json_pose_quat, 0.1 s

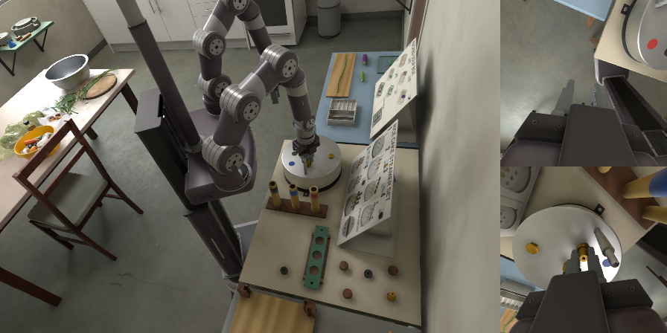R 341 -19 133, -2 0 -100, -94 -34 1, 18. L 290 306 228, 0 -1 -100, -32 -95 1, 36. Base. Camera 181 -863 1116, -6 67 -74, 97 -15 -21
{"right": {"position": [0.341, -0.019, 0.133], "rotation": [0.003, 0.820, -0.573, -0.007], "gripper": 0.018}, "left": {"position": [0.290, 0.306, 0.228], "rotation": [0.003, 0.987, -0.160, 0.000], "gripper": 0.036}, "base": [0.000, 0.000, 0.000]}

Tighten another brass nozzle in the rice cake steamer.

{"right": {"position": [0.345, -0.021, 0.132], "rotation": [0.005, 0.643, -0.766, -0.002], "gripper": 0.000}, "left": {"position": [0.291, 0.306, 0.228], "rotation": [0.002, 0.987, -0.160, -0.001]}}
